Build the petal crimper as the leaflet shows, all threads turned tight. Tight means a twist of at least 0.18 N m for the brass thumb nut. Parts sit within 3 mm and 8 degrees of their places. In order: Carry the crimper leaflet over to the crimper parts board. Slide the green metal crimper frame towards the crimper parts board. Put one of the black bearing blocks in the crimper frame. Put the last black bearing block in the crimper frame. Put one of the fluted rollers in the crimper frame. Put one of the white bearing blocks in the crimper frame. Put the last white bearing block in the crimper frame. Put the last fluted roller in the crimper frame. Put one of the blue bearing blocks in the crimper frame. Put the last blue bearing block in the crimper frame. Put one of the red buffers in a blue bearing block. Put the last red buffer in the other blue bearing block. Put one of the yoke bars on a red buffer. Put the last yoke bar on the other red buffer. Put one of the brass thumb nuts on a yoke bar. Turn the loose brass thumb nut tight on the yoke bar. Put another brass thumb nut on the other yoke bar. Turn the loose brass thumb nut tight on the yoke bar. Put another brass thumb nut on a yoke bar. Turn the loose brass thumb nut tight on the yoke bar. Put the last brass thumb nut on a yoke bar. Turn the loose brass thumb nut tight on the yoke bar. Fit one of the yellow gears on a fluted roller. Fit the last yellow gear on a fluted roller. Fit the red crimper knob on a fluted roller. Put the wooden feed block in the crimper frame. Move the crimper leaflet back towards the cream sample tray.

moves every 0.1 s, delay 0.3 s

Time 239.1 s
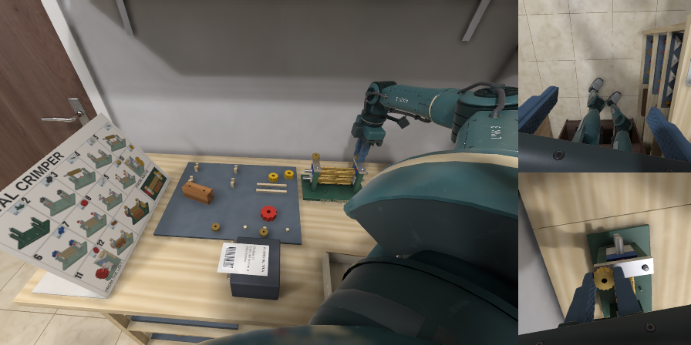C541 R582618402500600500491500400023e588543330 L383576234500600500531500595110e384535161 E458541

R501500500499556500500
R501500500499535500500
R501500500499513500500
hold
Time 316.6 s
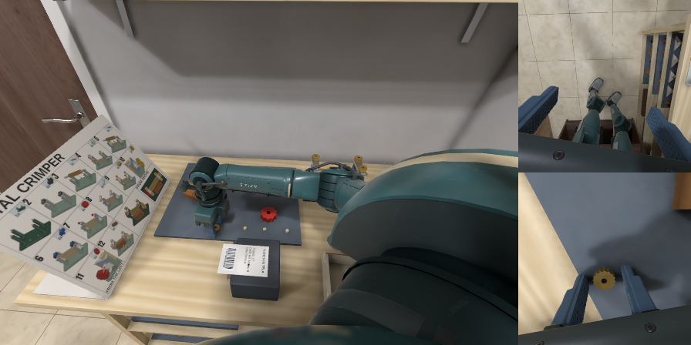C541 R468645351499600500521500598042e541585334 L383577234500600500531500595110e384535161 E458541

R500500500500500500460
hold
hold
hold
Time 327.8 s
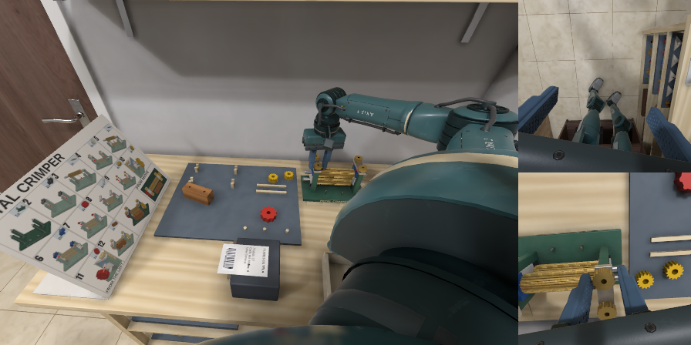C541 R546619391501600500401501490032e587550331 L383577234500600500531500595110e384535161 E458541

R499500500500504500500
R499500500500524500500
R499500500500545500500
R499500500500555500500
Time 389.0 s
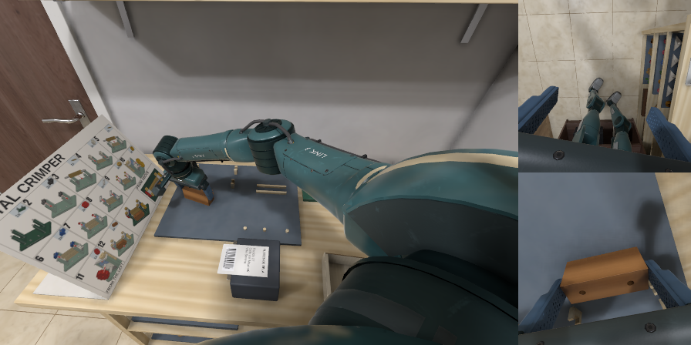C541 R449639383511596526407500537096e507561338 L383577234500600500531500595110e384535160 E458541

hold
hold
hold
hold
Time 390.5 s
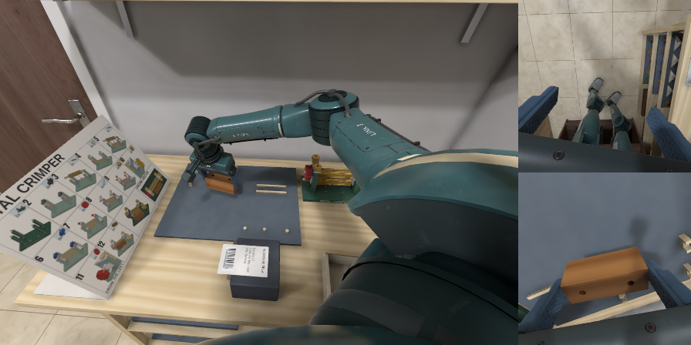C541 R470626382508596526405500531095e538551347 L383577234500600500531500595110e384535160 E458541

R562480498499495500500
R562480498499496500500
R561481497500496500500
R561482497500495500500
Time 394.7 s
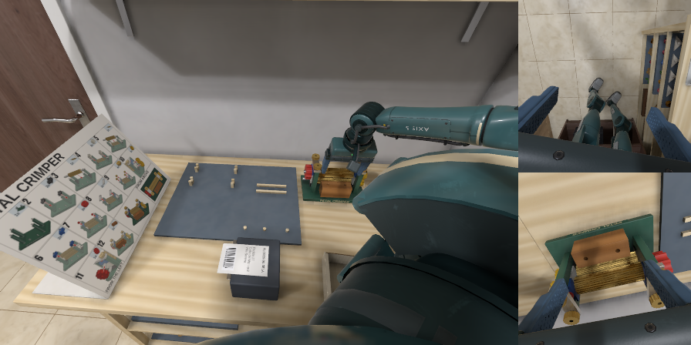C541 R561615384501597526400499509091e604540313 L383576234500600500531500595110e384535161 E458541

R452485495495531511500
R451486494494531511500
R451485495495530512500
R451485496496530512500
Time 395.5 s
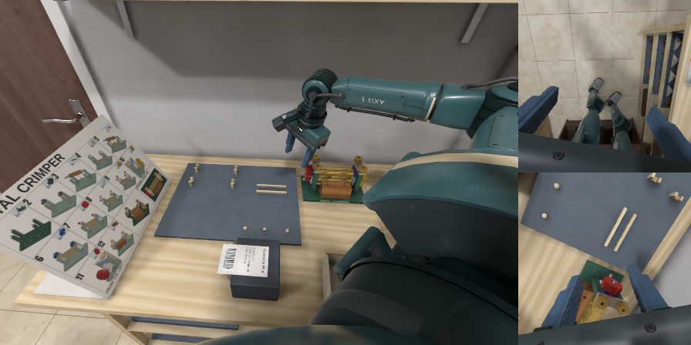C541 R523600379488598517443480580056e591540328 L383577234500600500531500595110e384535160 E458541

R453484499507531511500
R453484498507531510500
R454485498506531510500
R454484499506531511500
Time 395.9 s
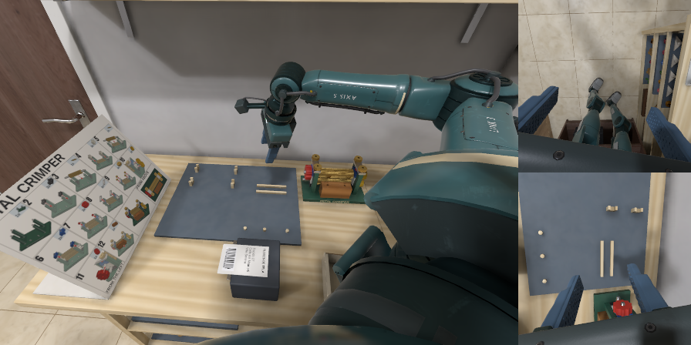C541 R502594378483594528488470595056e581540335 L383577234500600500531500595110e384535161 E458541

R455484498507531510500
R456484498509530507500e440493514
R456484498510530504500e433490510
R457484498511531502500e427491503
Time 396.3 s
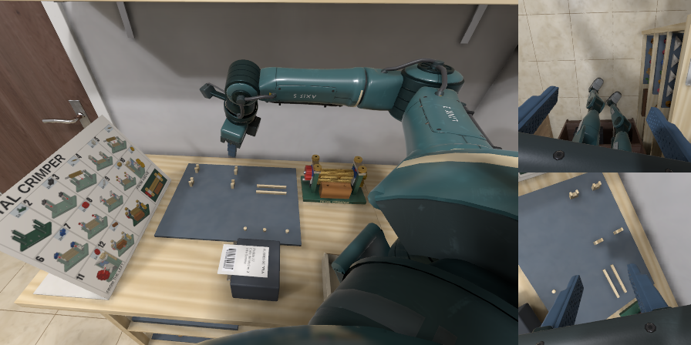C541 R482587378486588545536462586056e564538344 L383577234500600500531500595110e384536160 E458541

R458484497512531501500
R458484496512530500500
R459484495512530499500e421486476
R463486494511527499500e429483469
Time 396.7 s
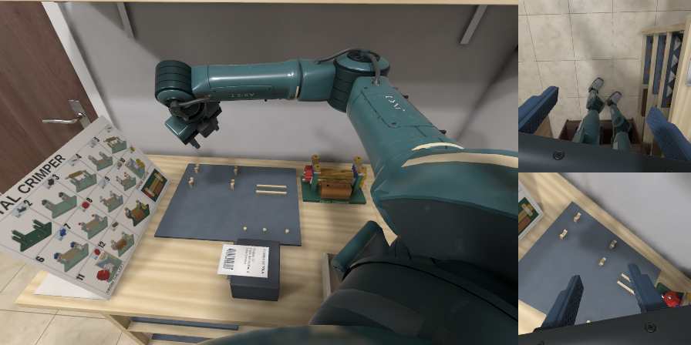C541 R463580377504580560571456555056e536535348 L383577234500600500531500595110e384536160 E458541

R467486495510523500500e436485464
R471489496508520500500e443495460
R476491497507517501500e448504460
R482494497505513501500
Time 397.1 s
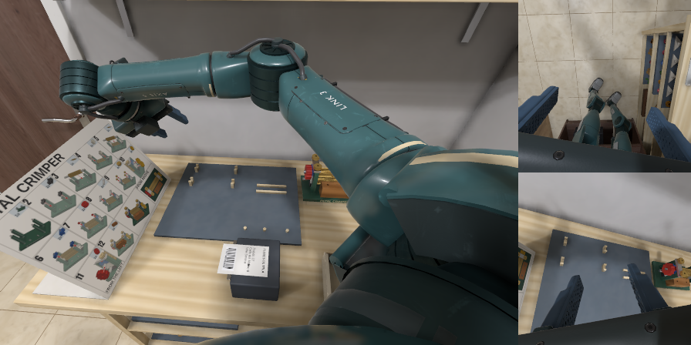C541 R446573375533568565585449511056e503529339 L383577234500600500531500595110e384535161 E458541

R490496499503507500500
hold
hold
hold
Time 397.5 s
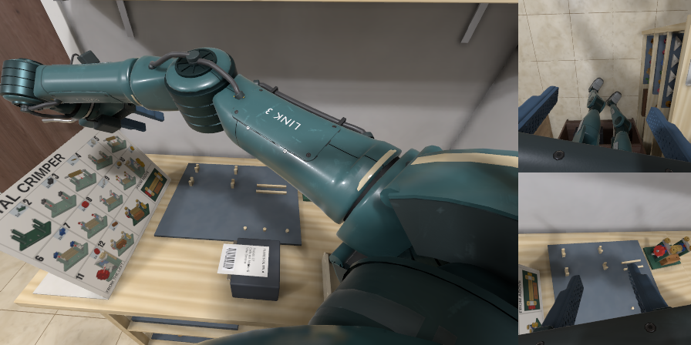C541 R436569374549562561585450483056e481530322 L383577234500600500531500595110e384535161 E458541

B501501501
B505505506
B513513516
B521522526
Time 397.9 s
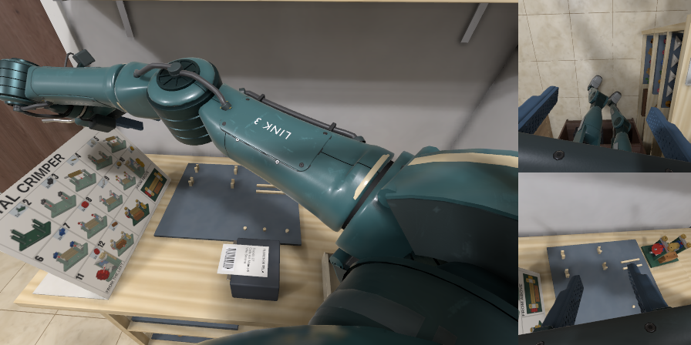C541 R435568374551561561584450481056e479531319 L383577234500600500531500595110e384535160 E458541

B527528533
B530531536
B530531536
B526527532
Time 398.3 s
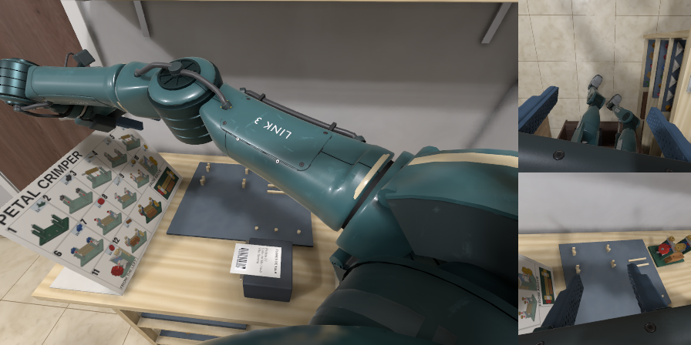C541 R434568374550561561585450481056e478531319 L383576234499600500531500595110e383535160 E458541

B521521525
B513514516
hold
hold
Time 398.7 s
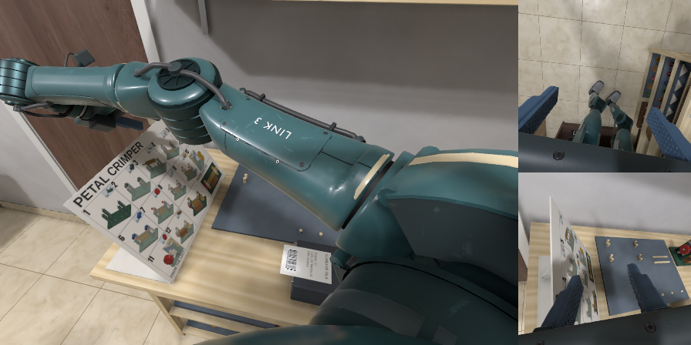C541 R435568374550561561584450481056e476531319 L383577234500600500531500595110e383535159 E458541

hold
hold
hold
R499500499
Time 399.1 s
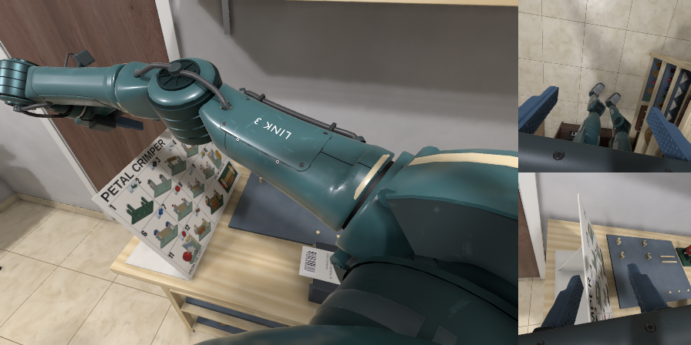C541 R435568374551561561584450481056e479531319 L383577234500600500531500595110e384535161 E458541

hold
hold
hold
R500502500
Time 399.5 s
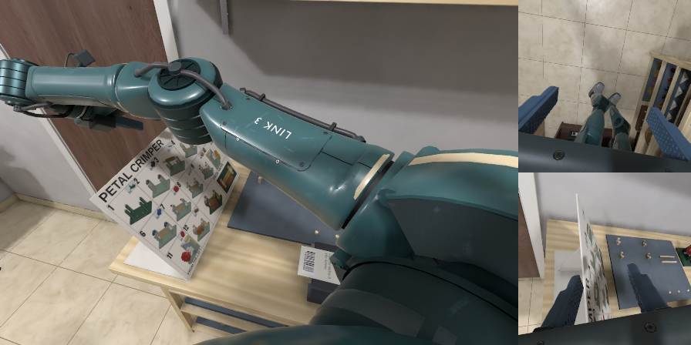C541 R435568374550561561584450481056e479531319 L383577234500600500531500595110e384535161 E458541

R501511503
R501522506
R501526505
R500523502
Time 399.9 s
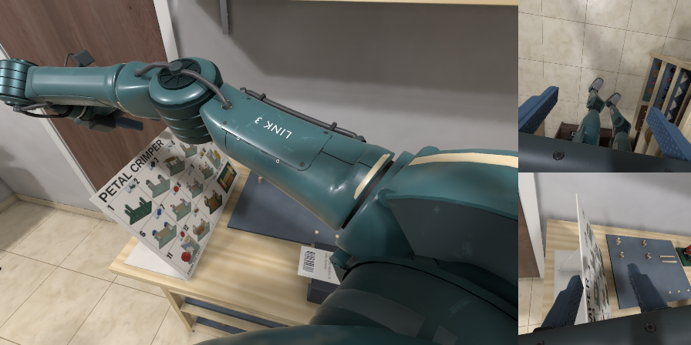C541 R435568374550561561584450481056e479531319 L383577234500600500531500595110e384535161 E458541

R500521501
R500521500
R500521500
R500519500
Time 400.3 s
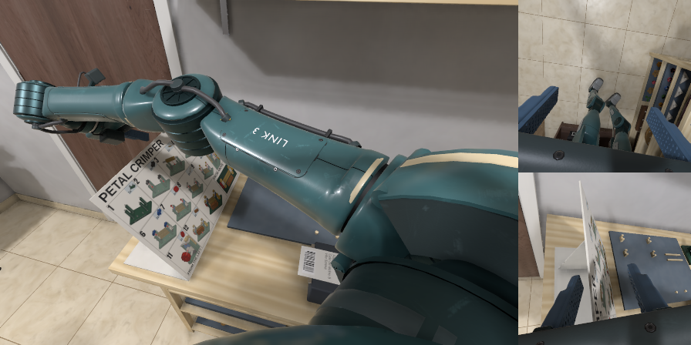C541 R435578375550561561584450481056e479536319 L383577234500600500531500595110e384535160 E458541

R500511500
hold
hold
R500499500500500500493
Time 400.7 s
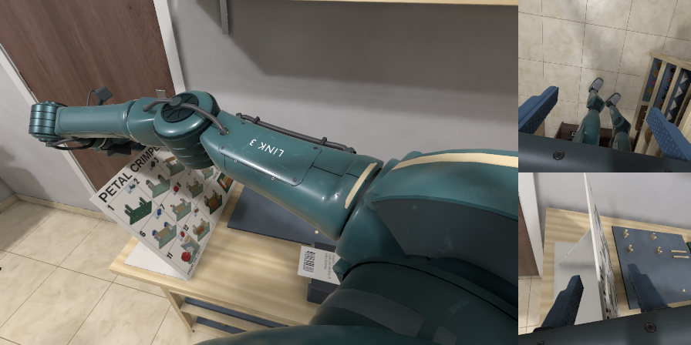C541 R435587376550561561584450481056e478542319 L383577234500600500531500595110e384535160 E458541

hold
R500500500500500500493
hold
R500500500500500500493
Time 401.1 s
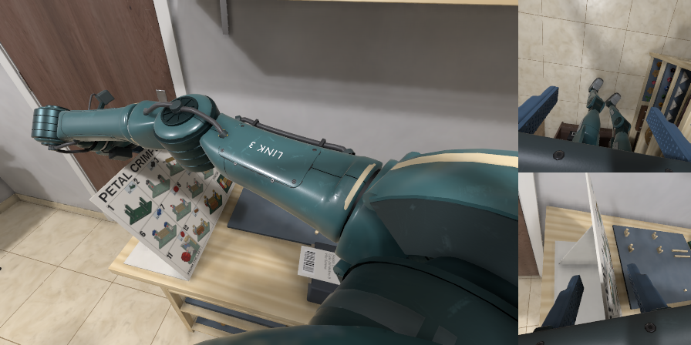C541 R435588376550561561584450481051e478542318 L383577234500600500531500595110e384535161 E458541

hold
R500500500500500500493
hold
R500500500500500500493
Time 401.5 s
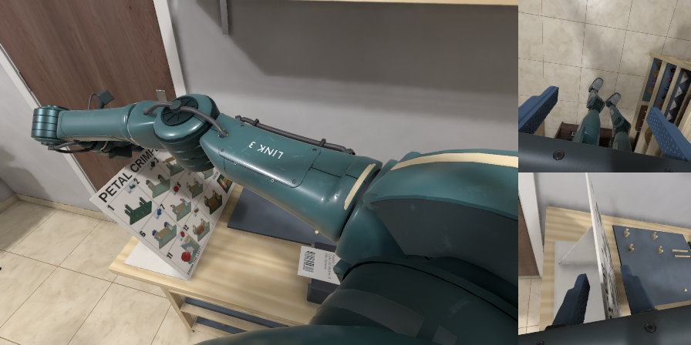C541 R435588376550561561584450481037e478542318 L383577234500600500531500595110e384535161 E458541

hold
R500500500500500500493
hold
R500500500500500500494
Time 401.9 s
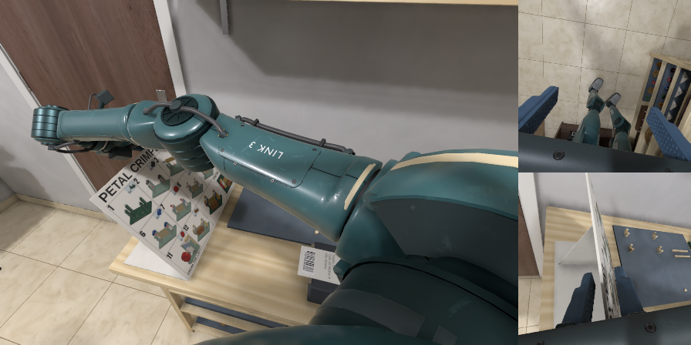C541 R435588376550561561584450481023e478542318 L383577234500600500531500595110e384535161 E458541

hold
R500500500500500500497
hold
R500500500500500500497
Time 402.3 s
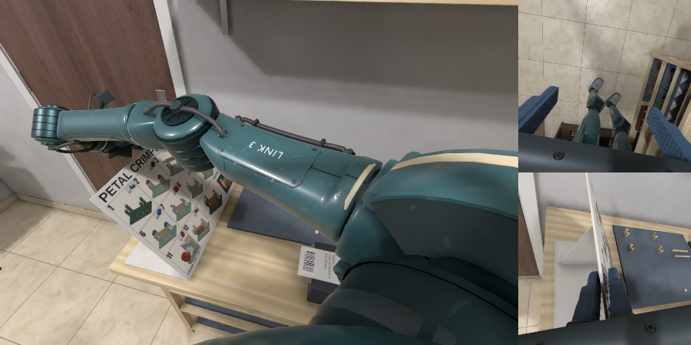C541 R435588376550561561584450481012e478542318 L383577234500600500531500595110e384535161 E458541

hold
hold
R500500501500500501504
hold
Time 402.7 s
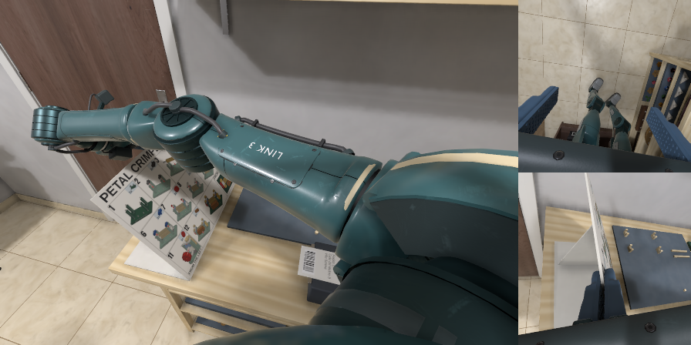C541 R435588375551561561584450481003e478542318 L383577234500600500531500595110e384535161 E458541

hold
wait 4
R499489500
R499477500
R500469500
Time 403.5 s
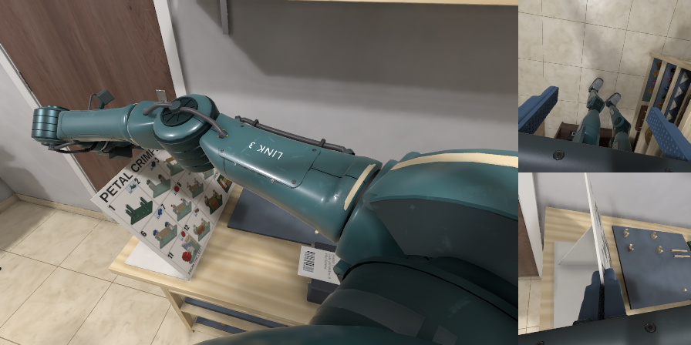C541 R435588376551561561584450480003e478542318 L383577234500600500531500595110e384535161 E458541

R501469499500500499500
R504469498
R508471497
R516472494
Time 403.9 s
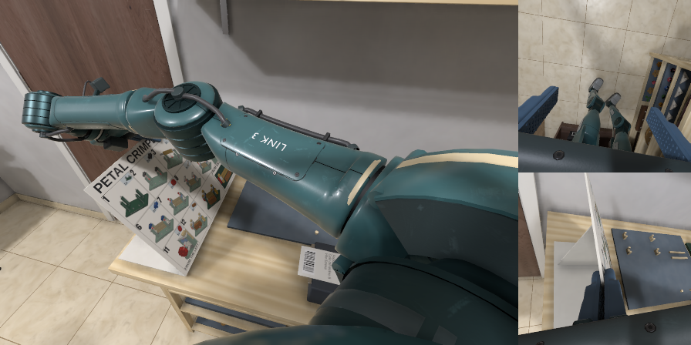C541 R435582376550562561585451481003e479537319 L383577234500600500531500595110e384535160 E458541

R523474490e529470521
R531477487e534462519
R536480484500500499500e536458514
R539483483e537457508
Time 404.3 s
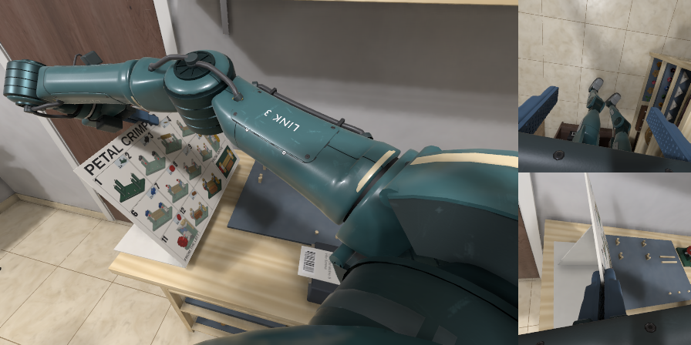C541 R437569375550561561585450481003e485529325 L383577234500600500531500595110e384535160 E458541

R540484483e535459503
R540484483e534463499
R540485483e534467497
R540485483e536474498
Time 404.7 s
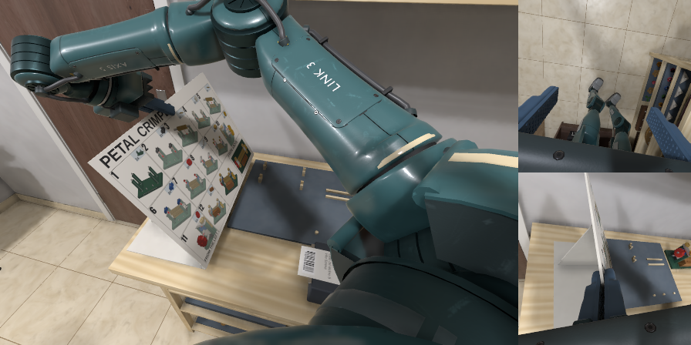C541 R451560369550561562585450481003e500511331 L383577234500600500531500595110e384535160 E458541

R540484483e535475496
R540484484e535475492
R538485484e535481493
R531488486e530489496
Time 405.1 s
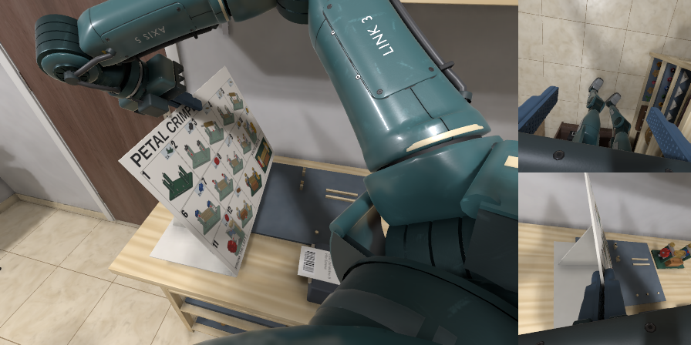C541 R471553361550561561585450481003e515497331 L383577234500600500531500595110e384535160 E458541

R523490490
R513494495
hold
hold
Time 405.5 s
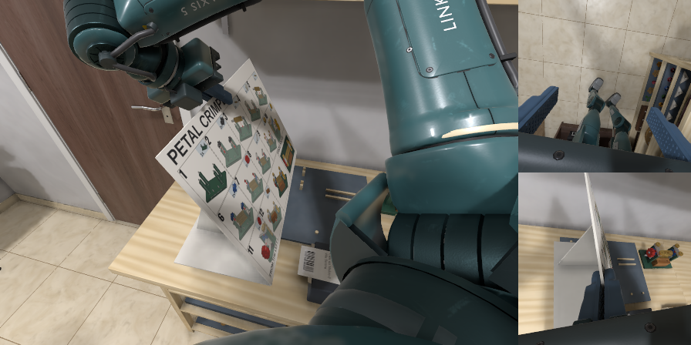C541 R485547355550562561585450481003e530489329 L383577234500600500531500595110e384535161 E458541

hold
hold
B500500494
B500499484
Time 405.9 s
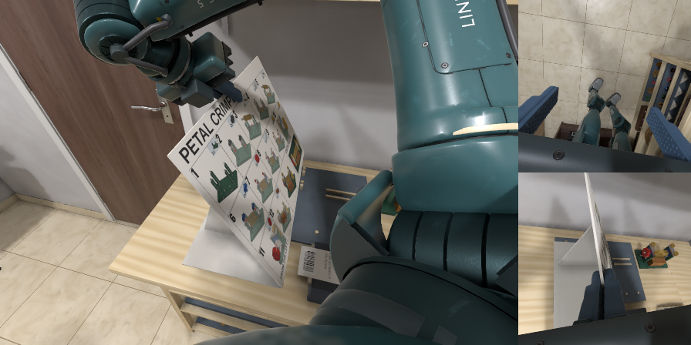C541 R490545353550562561584450481003e534488328 L383577234500600500531500595110e384535160 E458541

B500499472
B501498461
B501498451
B501498443
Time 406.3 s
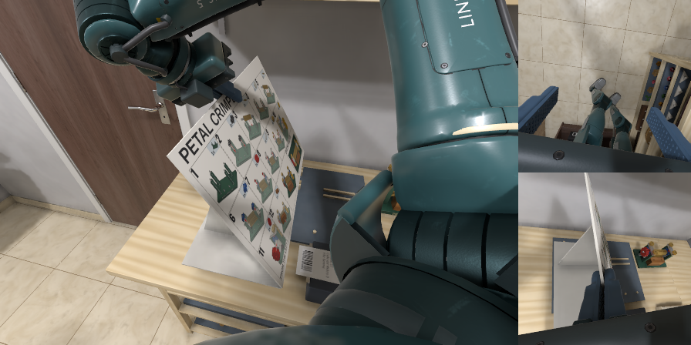C541 R490545353550562561584450481003e534489329 L383577234500600500531500595110e384535161 E458541

B501498436
B501497429
B501497424
B501497422
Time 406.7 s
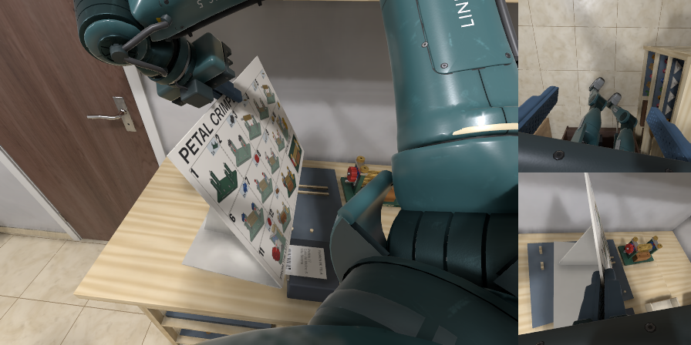C541 R490545353550562561584450481003e536489328 L383577234500600500531500595110e383535163 E458541

B501496422
B501496423
B501497425
B501498429
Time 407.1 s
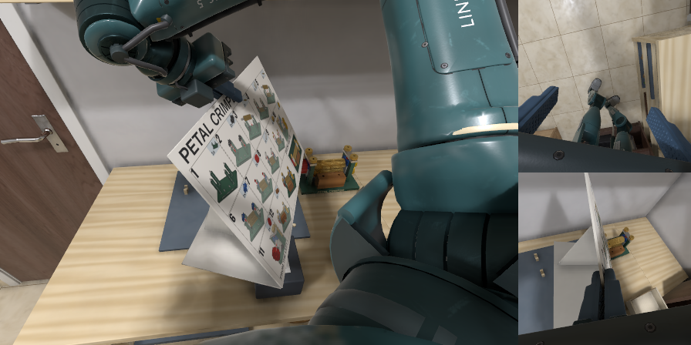C541 R490545353550562561584450481003e533488328 L383577234500600500531500595110e384535160 E458541

B500498435
B500497443
B501498452
B501498461
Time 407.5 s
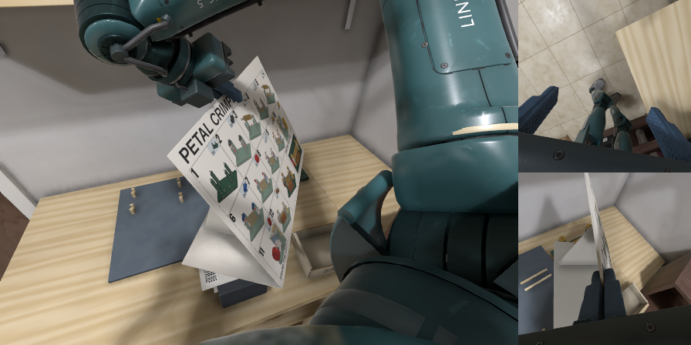C541 R490545353550562561584450481003e533488328 L383577234500600500531500595110e384535160 E458541

R499499499501500499500 B501499472
B500499484
R500499499
hold
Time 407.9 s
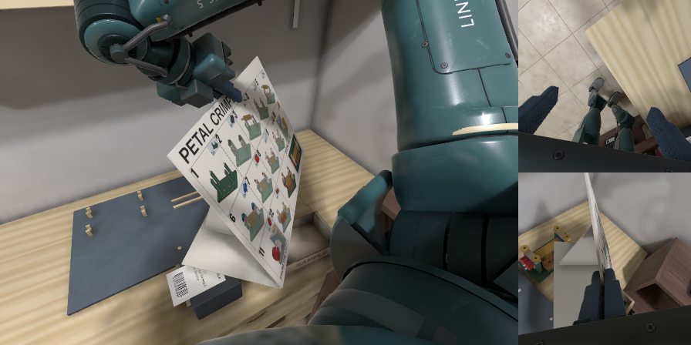C541 R490545353550562561584450481003e533488328 L383577234500600500531500595110e384535160 E458541

hold
hold
hold
R511500507
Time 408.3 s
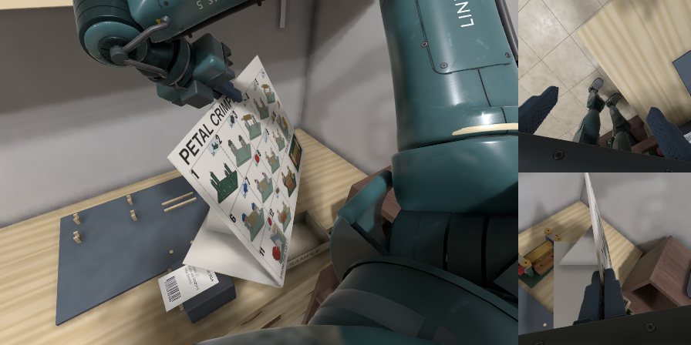C541 R490545353550561561584450480003e533488328 L383577234500600500531500595110e384535161 E458541

R522501515
R531503521500501499500
R534503524
R533504525500501500500
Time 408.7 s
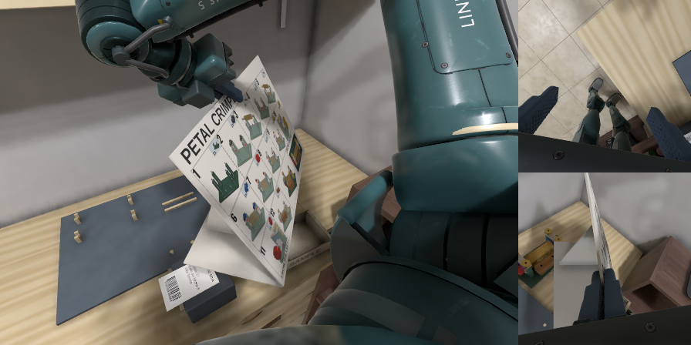C541 R492545354550561561584450480003e535489329 L383577234500600500531500595110e384535161 E458541

R532506526500502500500e532512503
R531509528500504499500e526512503
R528511529500505499500e520513504
R524514531500507500500e513513506
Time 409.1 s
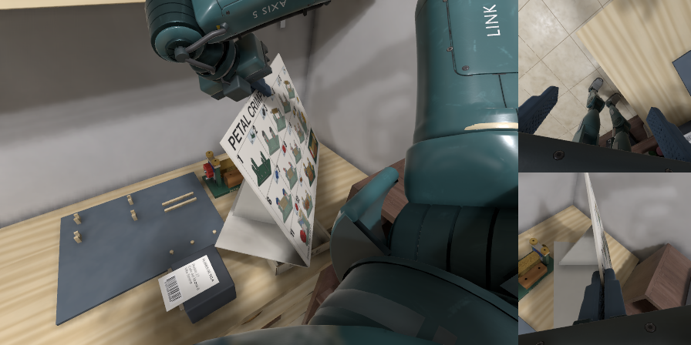C541 R505547364551561561584450480003e550493332 L383577234500600500531500595110e384535160 E458541

R522516532500508500500e509518509
R520518532500508499500e507524512
R519519531499508499500e505527513
R516517529500509500500e499522511
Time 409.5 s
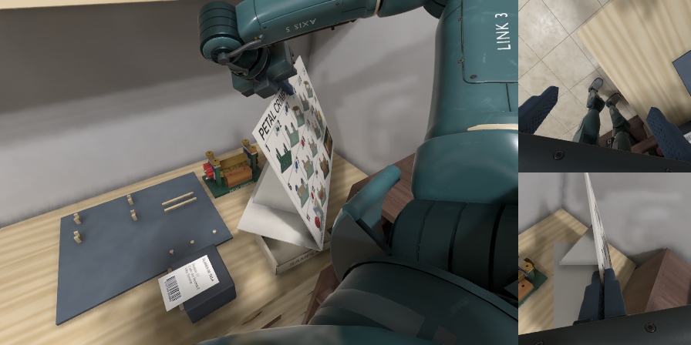C541 R516551375554561558583450475003e559499333 L383576234500600500531500595110e384535160 E458541

R513516527500511500500e494519510
R510514522500513499500e486515510
R508512518500516499500e480510509
R506511516500517500500e475507508
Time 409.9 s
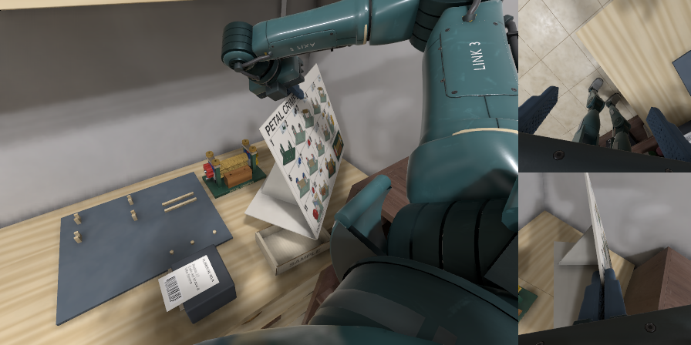C541 R526560391562561550579450463003e560509338 L383577234500600500531500595110e384535160 E458541

R504510515500518500500
R503510514500518499500
R503510514500517499500
R503509513500516499500
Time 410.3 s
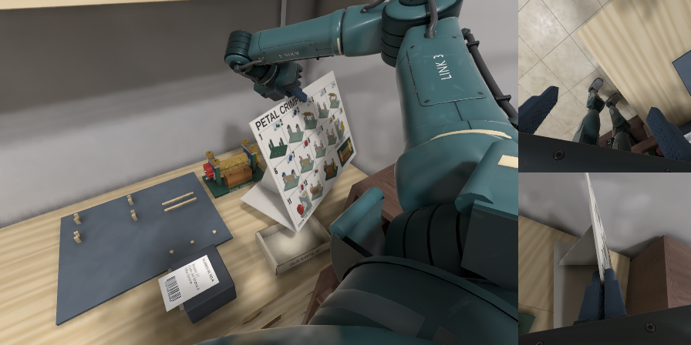C541 R529566399571561536570450448003e552515343 L383577234500600500531500595110e384535160 E458541

R503508512501514499500
R501504507501508499500
hold
R501498500500500500500
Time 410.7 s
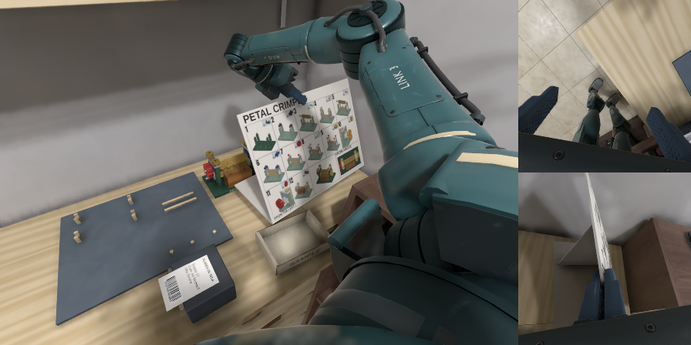C541 R531571406578561513551449430003e539520346 L383576234500600500531500595110e384535160 E458541

hold
R500500500
R500506499499500500500
R501513498
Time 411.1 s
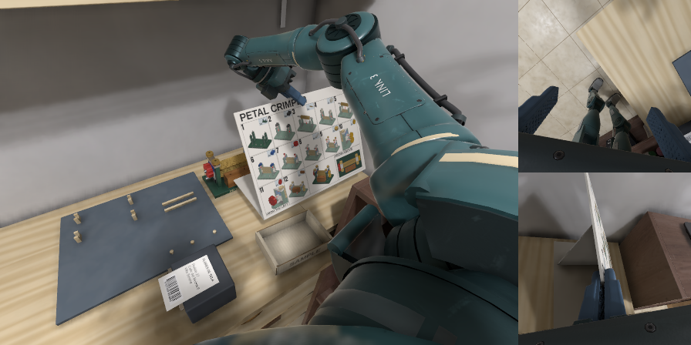C541 R531572408579561508546450426003e534523346 L383576234500600500531500595110e384535161 E458541

R502517498
R501519499
R499519500
R499518500
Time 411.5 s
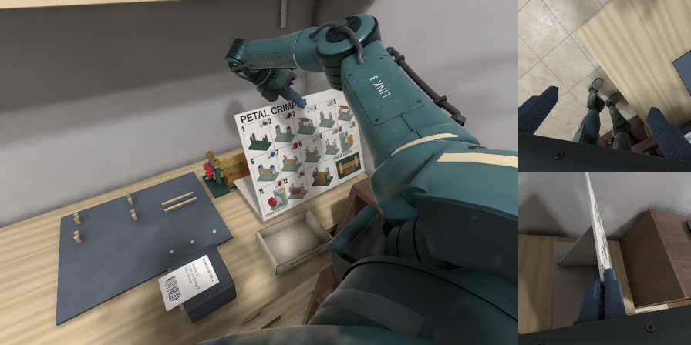C541 R532575408579561508546450426003e535524346 L383576234500600500531500595110e384535161 E458541

R500514499
R500510499
R500508499
R499506500
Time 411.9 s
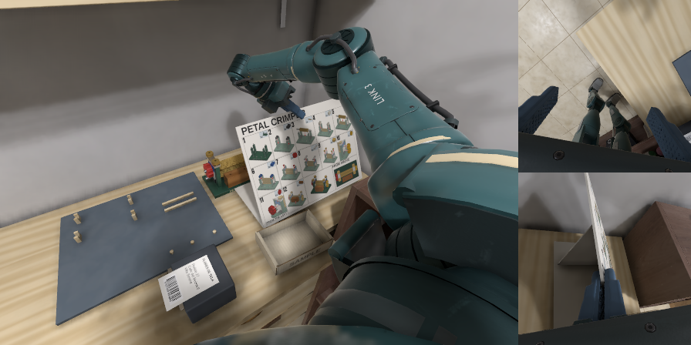C541 R532583407579561508546450427003e534529347 L383576234500600500531500595110e384535160 E458541

R500503500
hold
hold
R501501499500501501540
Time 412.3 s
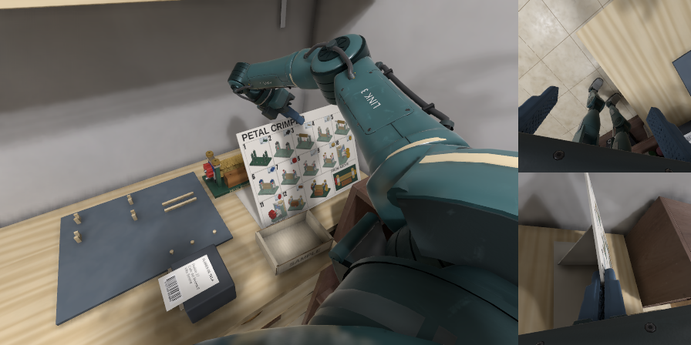C541 R532587407579561508546450427003e533531347 L383576234500600500531500595110e384535161 E458541

R501501499500501501540
R500501500500500500540
R499500500500500500532
hold
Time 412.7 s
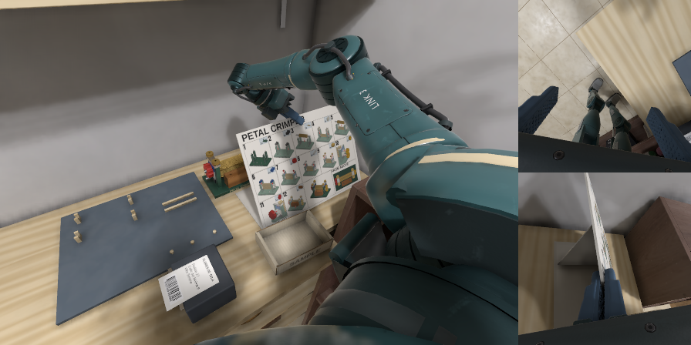C541 R532587407579561508546450427003e533531347 L383577234500600500531500595110e384535161 E458541

hold
hold
hold
hold
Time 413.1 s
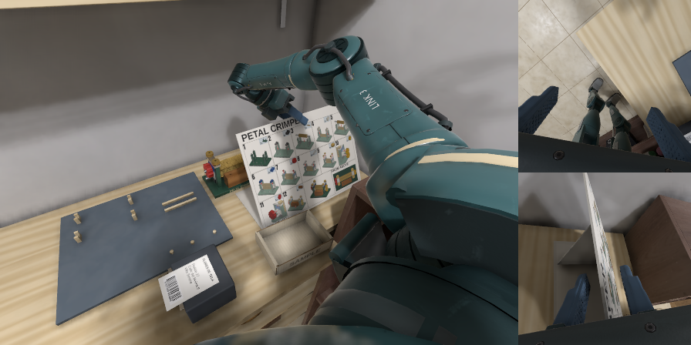C541 R532588407579561507545450426043e533531347 L383577234500600500531500595110e384535161 E458541

hold
R500489501500499500500
R500477501
R500471500
R500472498
R501475491500500499500
